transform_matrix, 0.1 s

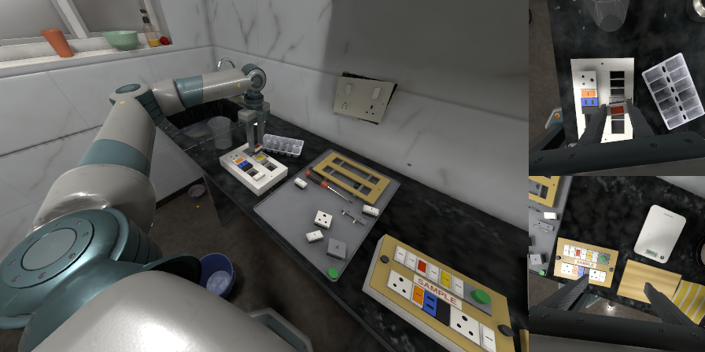R 440 -382 1090, 0 0 -100, 0 -100 0, 128. L 620 413 949, -1 -1 -100, 100 -9 0, 45. Base. Camera 123 45 1385, 59 39 -71, 55 -84 0
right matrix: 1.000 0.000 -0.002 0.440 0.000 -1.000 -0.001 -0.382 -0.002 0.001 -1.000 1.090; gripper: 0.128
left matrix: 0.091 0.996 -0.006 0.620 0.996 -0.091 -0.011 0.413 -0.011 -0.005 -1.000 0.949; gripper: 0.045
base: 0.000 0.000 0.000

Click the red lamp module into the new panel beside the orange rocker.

right matrix: 1.000 0.000 -0.002 0.440 0.000 -1.000 0.000 -0.382 -0.002 0.000 -1.000 1.090
left matrix: 0.216 0.976 -0.005 0.627 0.976 -0.216 0.002 0.442 0.001 -0.005 -1.000 0.937; gripper: 0.035
